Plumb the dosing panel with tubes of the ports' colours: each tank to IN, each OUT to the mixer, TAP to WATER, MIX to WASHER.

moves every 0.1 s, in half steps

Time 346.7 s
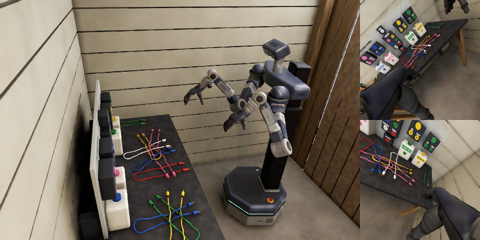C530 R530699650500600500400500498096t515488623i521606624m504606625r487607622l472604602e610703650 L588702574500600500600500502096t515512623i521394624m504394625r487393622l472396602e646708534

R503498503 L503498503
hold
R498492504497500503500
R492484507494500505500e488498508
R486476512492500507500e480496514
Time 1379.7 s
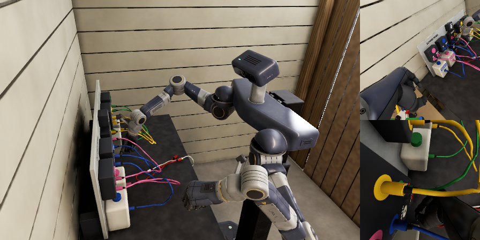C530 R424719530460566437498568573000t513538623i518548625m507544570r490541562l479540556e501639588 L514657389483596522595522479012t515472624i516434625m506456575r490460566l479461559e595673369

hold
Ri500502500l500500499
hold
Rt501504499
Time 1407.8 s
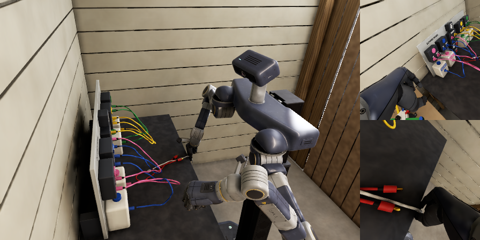C530 R522758569506597477479523595000t515539625i517555626m506544574r490540566l479539560e554665616 L514657389483596522595522479012t515472624i516434625m506456575r490460566l479461559e595673369

Rt500503499i500496499
Rt500508497i501491497m500500499r500500498l500500499
Rt501513496i502488496m500500497r500500497l501500497
Rt501516495i502487495
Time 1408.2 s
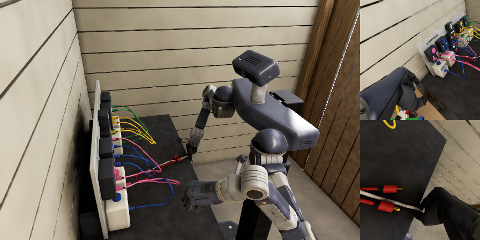C530 R522758569506597477479523595000t515539625i517549625m506544573r490540565l479539559e554665616 L514657389483596522595522479012t515472624i516434625m506456575r490460566l479461559e595673369

Rm500500497r500500497l501501497
Rt501516495m500500497r500500497l501500497
Rm500500497
R501500502m500500497r500500497l500500498
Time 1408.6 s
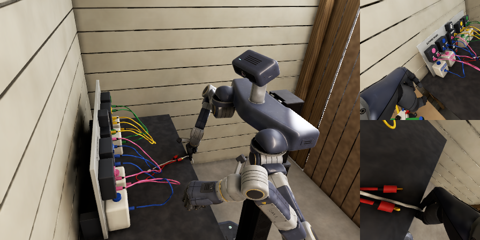C530 R522758569506597477479523595000t514541625i517550625m506544569r490540561l479539555e554665616 L514657389483596522595522479012t515472624i516434625m506456575r490460566l479461559e595673369

Rm500500497l500500498
Rm500500497r500501497l500500498
Rm500500497l500501498
Rm500500497r500501498
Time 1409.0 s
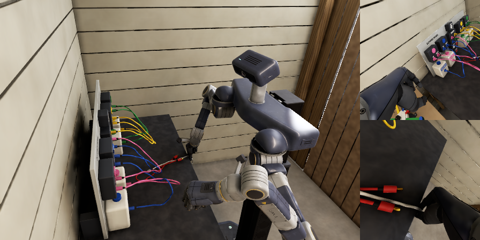C530 R522758569506597477479523595000t514541625i517550625m506544565r490541558l479539553e554665616 L514657389483596522595522479012t515472624i516434625m506456575r490460566l479461559e595673369

R501500502m500501498
Rr499501499l500501499
Rm500501499
Rr499501499l500501499
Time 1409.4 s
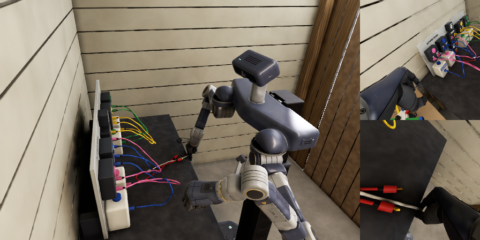C530 R522758569506597477479523595000t514541625i517550625m506545563r490541557l478541551e554665616 L514657389483596522595522479012t515472624i516434625m506456575r490460566l479461559e595673369

Rr500501499
hold
Rr500501499
hold
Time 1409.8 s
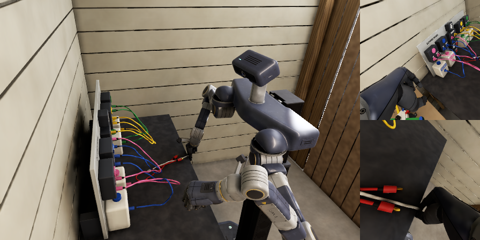C530 R522758569506597477479523595000t514541625i517550625m506545563r490542556l478541551e554665616 L514657389483596522595522479012t515472624i516434625m506456575r490460566l479461559e595673369

hold
hold
hold
hold
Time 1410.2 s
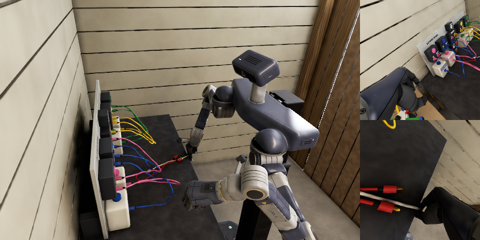C530 R522758569506597477479523595000t514541625i517550625m506545563r490543556l478541551e554665616 L514657389483596522595522479012t515472624i516434625m506456575r490460566l479461559e595673369

hold
hold
hold
hold
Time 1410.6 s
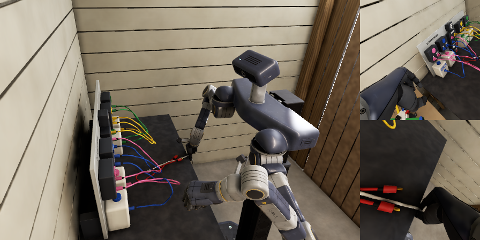C530 R522758569506597477479523595000t514541625i517550625m506545563r490543556l478541551e554665616 L514657389483596522595522479012t515472624i516434625m506456575r490460566l479461559e595673369

hold
hold
hold
hold
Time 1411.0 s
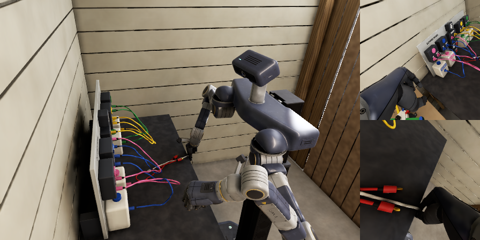C530 R522758569506597477479523595000t514541625i517550625m506545563r490543556l478541551e554665616 L514657389483596522595522479012t515472624i516434625m506456575r490460566l479461559e595673369

hold
hold
hold
hold
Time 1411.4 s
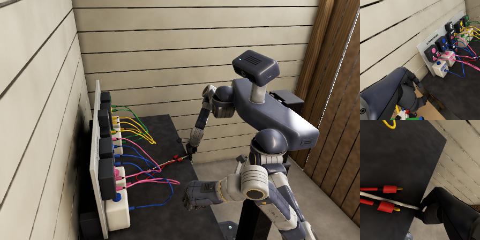C530 R522758569506597477479523595000t514541625i517550625m506545563r490543556l478541551e554665616 L514657389483596522595522479012t515472624i516434625m506456575r490460566l479461559e595673369

hold
hold
hold
hold
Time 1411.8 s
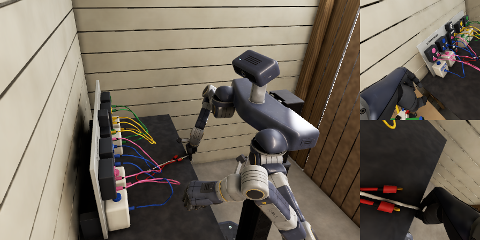C530 R522758569506597477479523595000t514541625i517550625m506545563r490543556l478541551e554665616 L514657389483596522595522479012t515472624i516434625m506456575r490460566l479461559e595673369

hold
hold
hold
hold
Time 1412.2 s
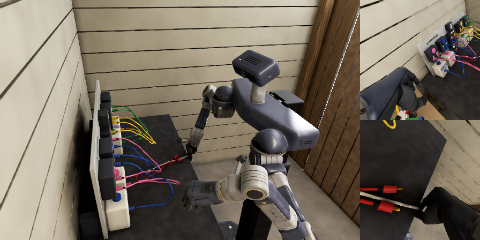C530 R522758569506597477479523595000t514541625i517550625m506545563r490543556l478541551e554665616 L514657389483596522595522479012t515472624i516434625m506456575r490460566l479461559e595673369

hold
hold
hold
hold
